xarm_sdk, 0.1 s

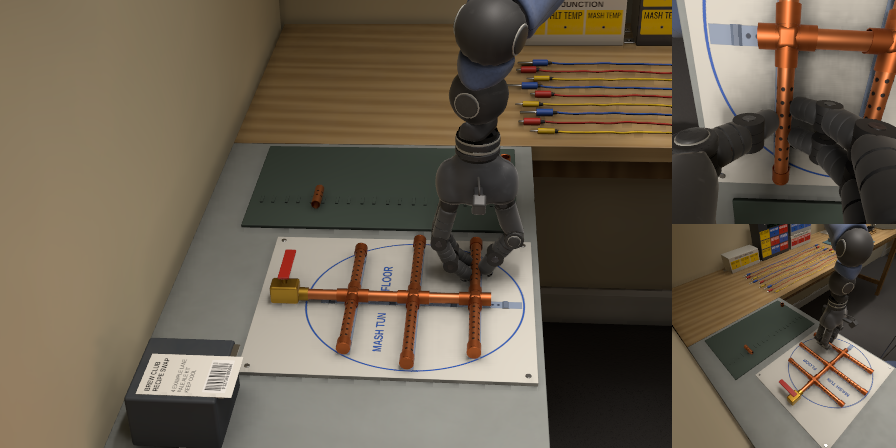R 625 -54 30, 1 -2 -100, 89 46 0, 7, tips 0 -16 176, 15 14 177, -15 14 177. Base. Camera -18 1129 913, 51 -68 -52, -82 -58 -5
arm.set_servo_cartesian([625.5, -53.8, 29.6, 179.9, 1.2, 117.5])
arm.set_gripper_position(41)
arm.move_thumb(0.0, -15.7, 176.5)
arm.move_index(15.2, 14.0, 177.4)
arm.move_middle(-15.2, 14.4, 177.3)
base.move(0.0, 0.0, 0.0)

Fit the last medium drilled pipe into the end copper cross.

arm.set_servo_cartesian([624.0, -52.0, 29.9, 179.9, 1.2, 117.5])
arm.set_gripper_position(0)
arm.move_thumb(0.0, -0.2, 170.1)
arm.move_index(15.2, -0.2, 171.6)
arm.move_middle(-15.2, 1.3, 171.8)
